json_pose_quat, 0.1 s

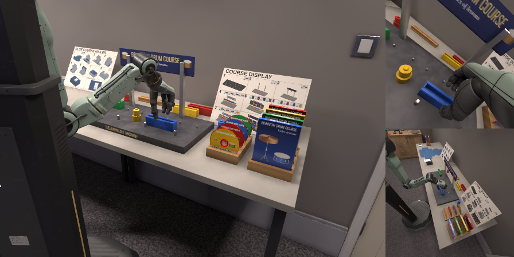R 366 -321 96, 0 -1 -100, 87 -49 1, 54, tips 19 19 149, 31 93 150, 8 93 150, -14 48 80. Base. Camera -652 -425 485, 91 -4 -41, -2 -100 4
{"arm": {"position": [0.366, -0.321, 0.096], "rotation": [0.004, 0.862, 0.507, -0.001], "gripper": 0.054, "thumb": [0.019, 0.019, 0.149], "index": [0.031, 0.093, 0.150], "middle": [0.008, 0.093, 0.150], "ring": [-0.014, 0.048, 0.080]}, "base": [0.000, 0.000, 0.000]}

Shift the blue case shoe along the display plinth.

{"arm": {"position": [0.365, -0.321, 0.080], "rotation": [0.003, 0.864, 0.503, -0.001], "gripper": 0.044, "thumb": [0.019, 0.024, 0.149], "index": [0.031, 0.087, 0.150], "middle": [0.008, 0.088, 0.150]}}
